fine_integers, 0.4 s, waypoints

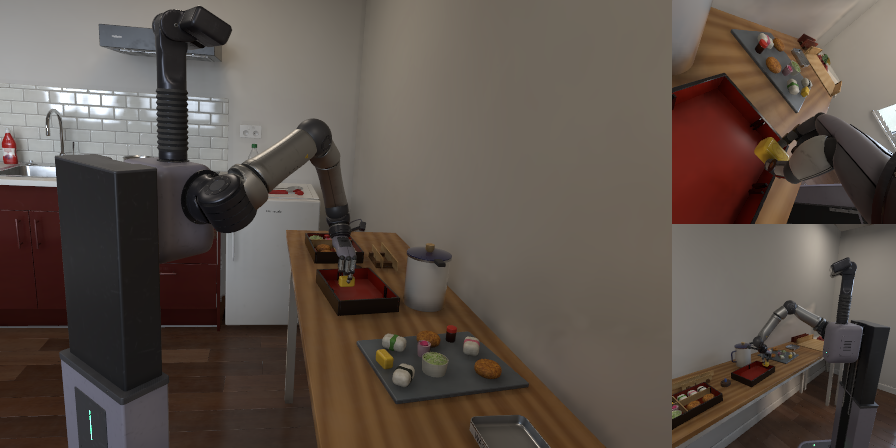R 463 -212 87, 0 0 -100, -61 -80 0, 10, tips 12 23 104, 12 56 105, 5 36 59, -8 35 52. Base. Camera -579 -908 557, 79 56 -25, 59 -80 7
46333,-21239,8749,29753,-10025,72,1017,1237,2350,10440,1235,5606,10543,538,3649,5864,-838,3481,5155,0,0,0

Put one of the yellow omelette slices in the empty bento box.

46158,-21240,7234,29746,-10022,38,0,1255,2709,10369,1274,5194,10462,533,3646,5850,-835,3483,5146,-10,-13,1
